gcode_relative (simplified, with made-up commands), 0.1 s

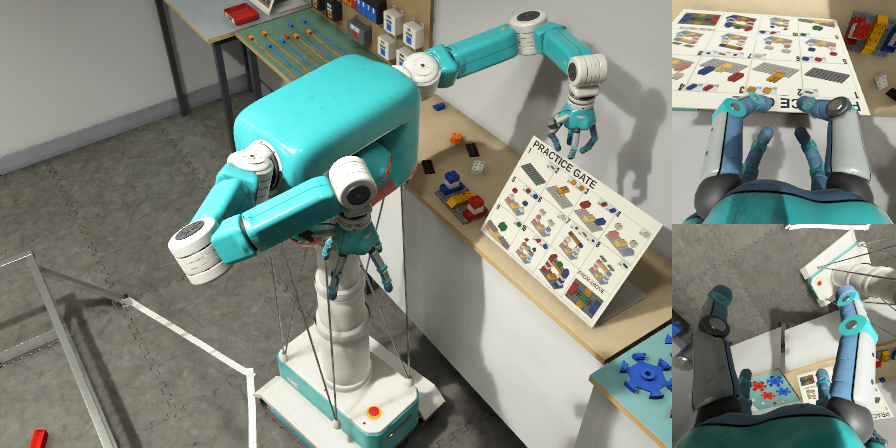R 384 -294 408, -1 0 -100, -15 99 0, 126, tips 0 -73 123, 72 0 123, 0 72 123, -72 0 123. L 412 413 321, -1 0 -100, -82 -57 1, 42, tips 0 27 123, 27 0 123, 0 -28 123, -27 0 123. Base. Camera 1064 -937 1375, -56 49 -67, 69 72 -5

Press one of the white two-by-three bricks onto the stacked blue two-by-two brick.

T1 G91 G1 X2.1 Y0.1 Z-0.7
T2 G91 G1 X7.9 Y7.4 Z-1.0 A0.0 B0.1 C3.0 S58.9
T2 M100 (index) 1.0 0.0 0.0
T2 M100 (middle) 0.0 -1.0 0.0
M100 (base) 0.8 0.2 0.0
